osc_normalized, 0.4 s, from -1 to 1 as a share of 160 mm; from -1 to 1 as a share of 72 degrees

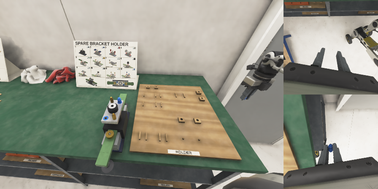R 341 -701 867, 0 0 -100, -21 -98 0, 14. L 290 435 979, -1 0 -100, -62 -79 0, 36. Base. Head -20 40. Camera 120 -29 1255, 72 -26 -65, -34 -94 0

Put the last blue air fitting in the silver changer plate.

[0.032, 0.365, 0.070, 0.001, -0.001, 0.140, 0.99, 0.000, 0.000, 0.000, 0.000, 0.000, 0.000, 0.35, 0.000, 0.000, 0.000, 0.000, 0.000]
